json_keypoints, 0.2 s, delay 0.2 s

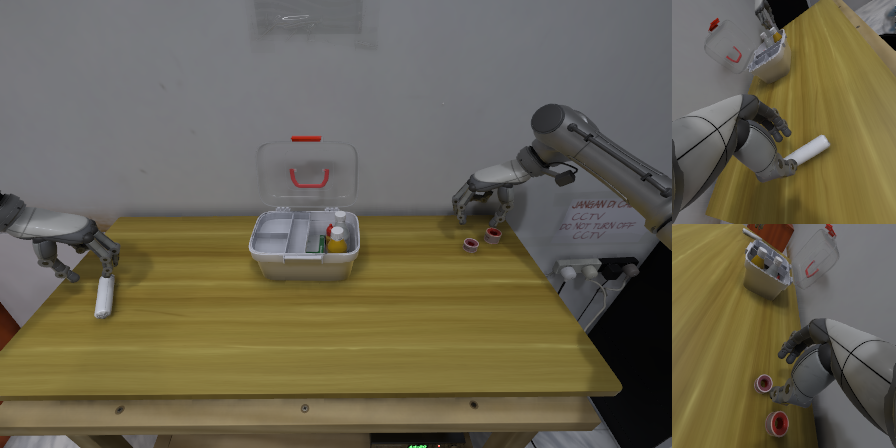R 769 -259 837, 0 0 -100, 26 97 0, 48, tips 13 19 134, 26 82 135, 7 83 135, -11 44 71. L 548 516 824, 0 0 -100, -49 87 0, 38, tips 14 -24 134, 26 -77 135, 7 -78 135, -11 -44 71. Base. Head 5 37. Camera 142 9 1277, 80 7 -60, 9 -100 0
{"right": {"points": [769.6, -259.7, 956.9, 760.6, -292.2, 836.9, 778.2, -226.8, 836.9], "thumb": [13.4, 19.0, 134.2], "index": [25.6, 82.5, 135.4], "middle": [6.6, 83.2, 135.3], "ring": [-10.7, 43.7, 71.3]}, "left": {"points": [547.3, 515.8, 943.9, 533.6, 540.9, 823.8, 561.8, 490.6, 823.9], "thumb": [14.2, -23.8, 133.7], "index": [26.1, -77.5, 135.2], "middle": [6.8, -77.9, 135.0], "ring": [-10.8, -43.6, 71.0]}, "base": [0.0, 0.0, 0.000], "head": [0.087, 0.641]}

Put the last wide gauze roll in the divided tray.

{"right": {"points": [769.6, -259.8, 956.9, 760.6, -292.2, 836.8, 778.2, -226.8, 836.9], "thumb": [13.7, 19.0, 134.1], "middle": [6.6, 83.3, 135.3], "ring": [-10.6, 43.7, 71.4]}, "left": {"points": [547.7, 513.6, 939.9, 534.0, 538.8, 819.9, 562.2, 488.5, 820.0], "thumb": [13.7, -23.9, 133.7], "index": [26.1, -77.6, 135.2], "middle": [6.8, -78.0, 134.9], "ring": [-10.7, -43.7, 71.1]}, "base": [-0.1, 0.0, 0.000], "head": [0.085, 0.641]}
